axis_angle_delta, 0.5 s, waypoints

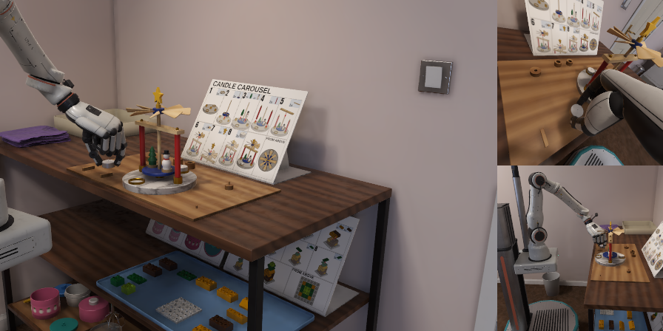R 535 75 56, 20 9 -98, 47 -88 2, 17, tips 22 39 176, 22 93 178, 9 63 90, -14 59 81, -31 59 73. Base. Camera -521 -1034 456, 83 49 -27, 51 -86 3

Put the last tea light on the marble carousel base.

position: -6.2 -7.2 2.0; rotation: 0.06 -0.17 -0.98 21.7; gripper: 0.3; thumb: 0.1 1.3 -0.3; index: 0.2 -1.3 -0.3; middle: 0.0 0.1 -0.1; ring: 0.0 0.3 -0.2; little: 0.0 0.0 0.0
base: 0.0 -0.1 0.0
